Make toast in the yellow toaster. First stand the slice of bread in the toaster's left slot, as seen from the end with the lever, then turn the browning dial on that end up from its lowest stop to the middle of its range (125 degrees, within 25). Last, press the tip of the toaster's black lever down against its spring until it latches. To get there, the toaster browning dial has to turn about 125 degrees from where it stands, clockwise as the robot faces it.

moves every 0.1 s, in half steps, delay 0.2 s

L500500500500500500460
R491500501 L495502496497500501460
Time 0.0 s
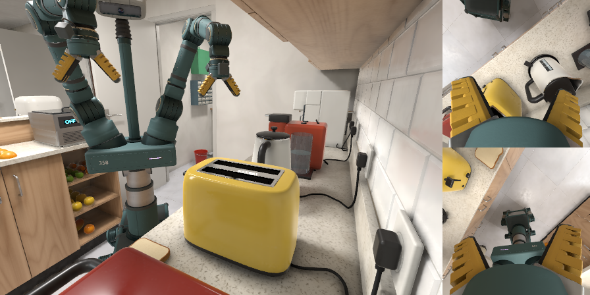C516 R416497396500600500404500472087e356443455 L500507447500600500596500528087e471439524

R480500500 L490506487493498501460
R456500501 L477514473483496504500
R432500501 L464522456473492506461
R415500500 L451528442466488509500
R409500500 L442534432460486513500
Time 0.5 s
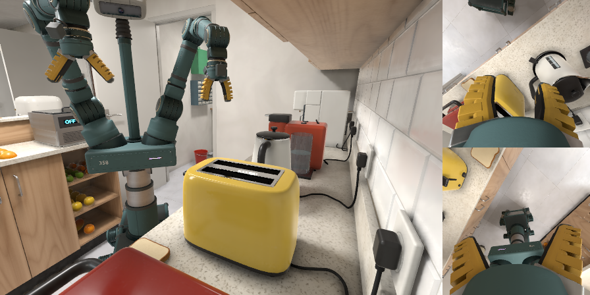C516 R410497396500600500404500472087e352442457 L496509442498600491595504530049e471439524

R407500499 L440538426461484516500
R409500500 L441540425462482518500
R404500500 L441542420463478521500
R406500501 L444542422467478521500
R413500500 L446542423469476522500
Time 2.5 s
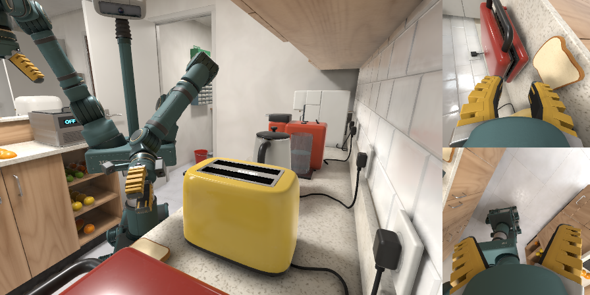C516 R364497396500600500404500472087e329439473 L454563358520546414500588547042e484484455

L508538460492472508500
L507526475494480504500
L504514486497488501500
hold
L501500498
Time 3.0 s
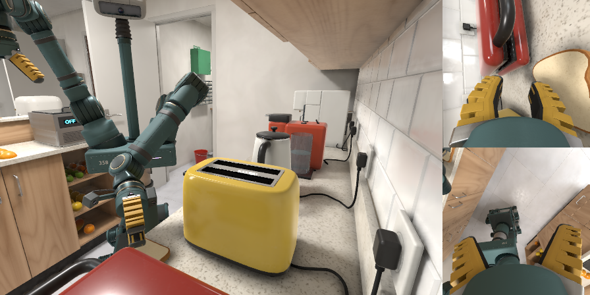C516 R364497396500600500404500472087e329439473 L456574347540542419482591538042e476502442

hold
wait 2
L503510497
L508520492
L509526493
L506524496
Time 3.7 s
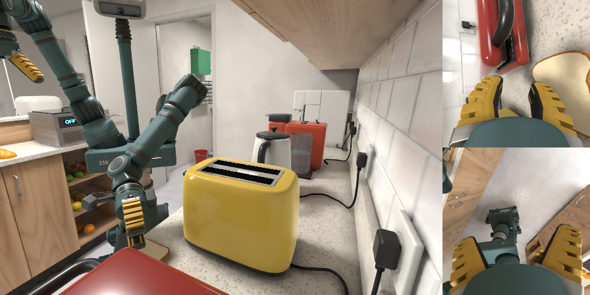C516 R364497396500600500404500472087e329439473 L456575346540542419481591538042e475503441

L503518497
L500512500
L497506503
L491502507
L480500511
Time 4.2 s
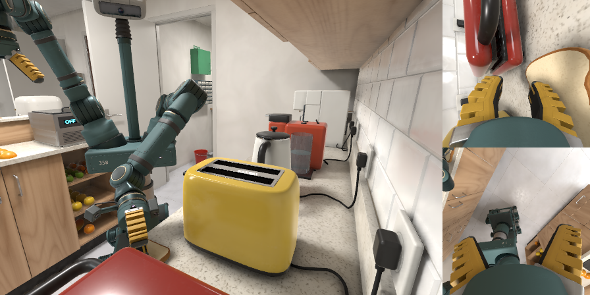C516 R364497396500600500404500472087e329439473 L458580345540542419481591538042e475508440

L471500516
L466500518
L466500518
L467500516
L471500516
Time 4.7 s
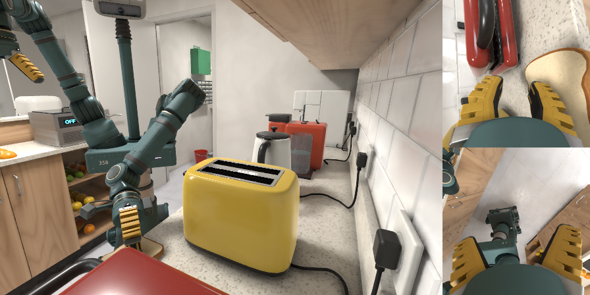C516 R364497396500600500404500472087e329439473 L452581348540542419481591538041e473507440

L478500510
L486498507
L491490505
L492482509496500498500
L481480524491500496500
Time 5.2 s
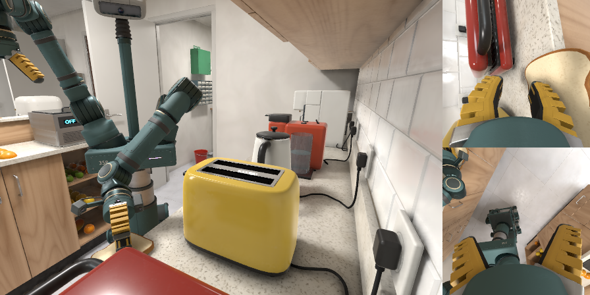C516 R364497396500600500404500472087e329439473 L446581352540543419481591538041e471506439

L468488545485500494500e496500498
L458492556482500492500
L454498561479500489500
L453502563477500488500
L455510559477500488500
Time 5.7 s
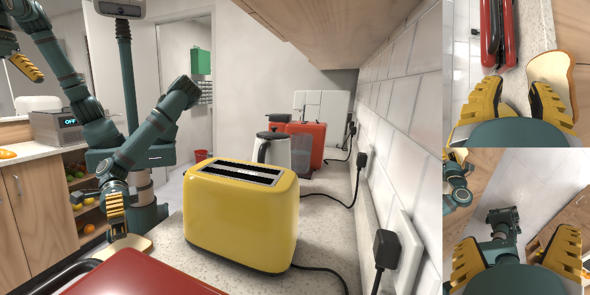C516 R364497396500600500404500472087e329439473 L439577360542533415485594530042e470504439

L468532543477500488500
L481552524479500489500
L492562508480500491500
L499558497483500493500
L502544496490500493500
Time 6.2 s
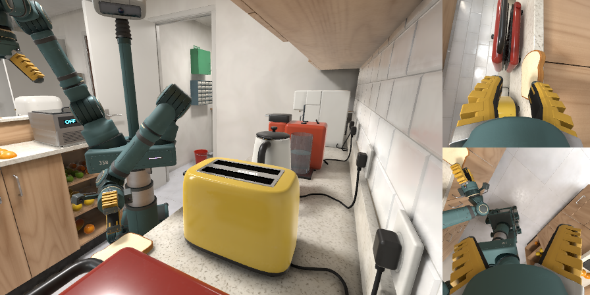C516 R364497397500600500404500472087e329439473 L430583373544511411496599510042e461513434

L502526496493500497500
L501512498496500498500
hold
hold
hold
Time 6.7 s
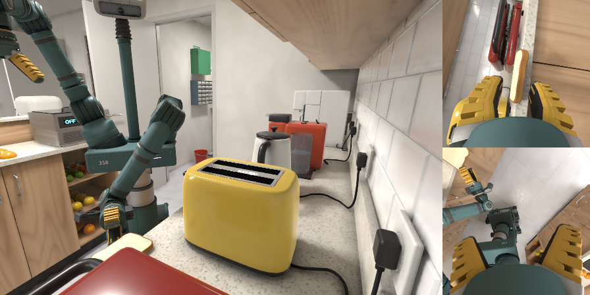C516 R364497396500600500404500472087e329439473 L430592372544500410500600500042e456525433

L507500490
L511500479
L517500470
L519500465
L519500465
L517500466
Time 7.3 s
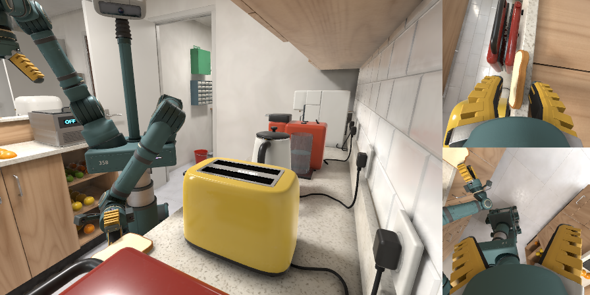C516 R364497396500600500404500472087e329439473 L432592369544500410500600500042e457525433

L511500474
L507500483
hold
L501500498
L500500500
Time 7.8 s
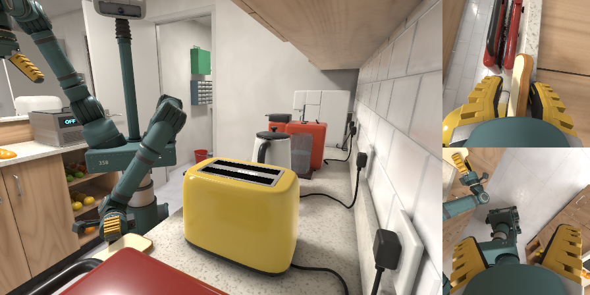C516 R364497396500600500404500472087e329439473 L436592361544500410500600500042e457525433

hold
L500500500500500500468
hold
hold
hold
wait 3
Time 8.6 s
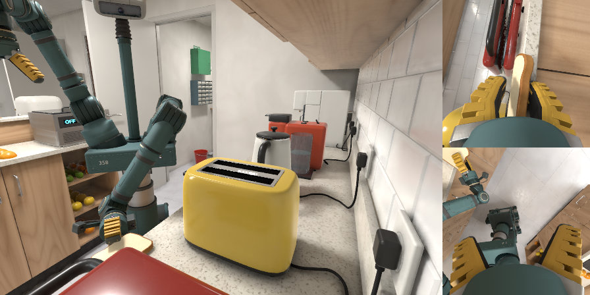C516 R364497396500600500404500472087e329439473 L436593361544500410500600500021e457525433

L500500500500500500497
hold
hold
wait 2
L500490500501500503500
L502480501503498508500
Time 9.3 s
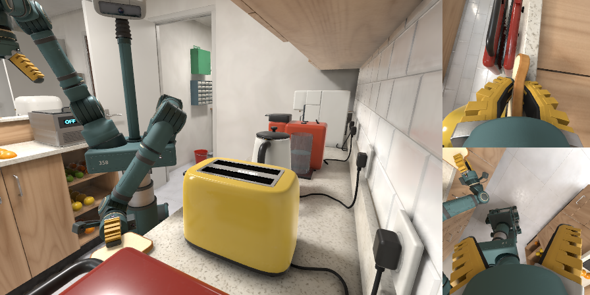C516 R364497396500600500404500472087e329439473 L436593361544500410500600500009e457525433

L504462502507496514500
L504446502510492522500
L506422501510486528500
L511412505509478534500
L514408504508474538500
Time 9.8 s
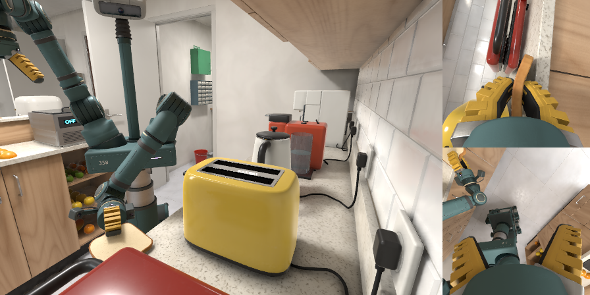C516 R364497396500600500404500472087e329439473 L436583361547511412487599506009e461518434

L516408503507470540500
L518410503504468541500
L518414503503466538500
L514434502503472529500
L510448502501478522500
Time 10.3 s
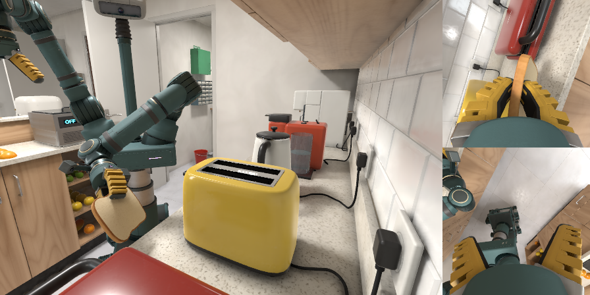C516 R364497396500600500404500472087e329439473 L440559362559535427452588503009e470501440

L515444504502476527500
L524430506501470533500e519476517
L528424510499464537500e522476520
L531426513497464538500e520476519
L537432516496464535500e523476523
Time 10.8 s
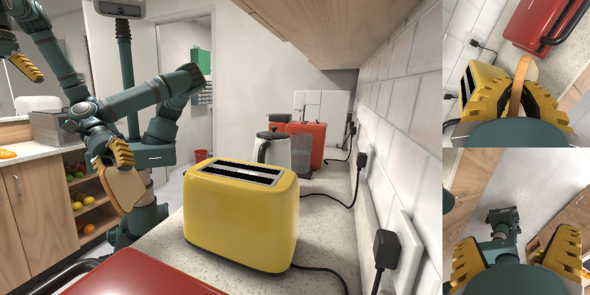C516 R364497396500600500404500472087e329439473 L445542364563553444431571489009e474494444

L542436518494464534500e527478524
L550442526492462534500
L556448531488462532500
L569458536485460530500
L581468539483460530500
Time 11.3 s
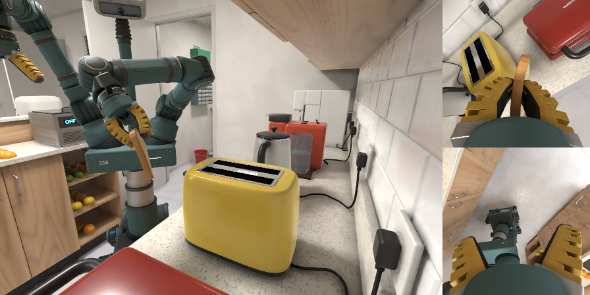C516 R364497396500600500404500472087e329439473 L456525369559571461420545460009e481487451

L593476538484460528500e561494555
L602482531483462525500e558502553
R500500500 L610492517482464521500e551506548
L612500507484468517500e542510540
L612506498487472514500e534514528
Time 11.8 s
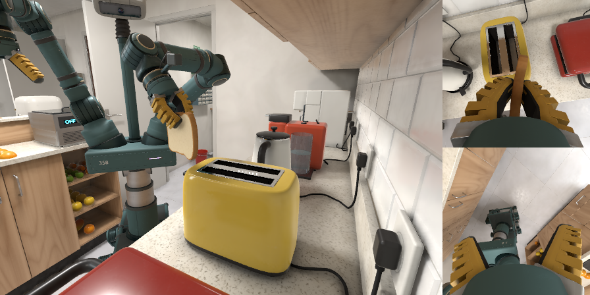C516 R364497396500600500404500472087e329439473 L479518378552580469432516428009e496484464

L606510491489476511500e526520516
L589510486491482505500
L568510488494486504500
L545506491495490502500
L527504494
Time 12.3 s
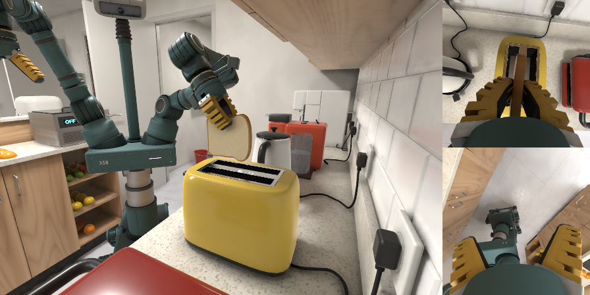C516 R364497396500600500404500472087e329439473 L506520376550582472449502414009e504488471

L512502497
L504502500500500500500
L499500502
hold
hold
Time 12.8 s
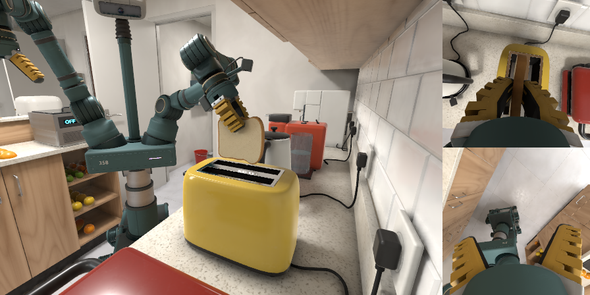C516 R364497396500600500404500472087e329439473 L512521376550582473452500412009e505490471

hold
hold
L500500500
L500506500
L500516500
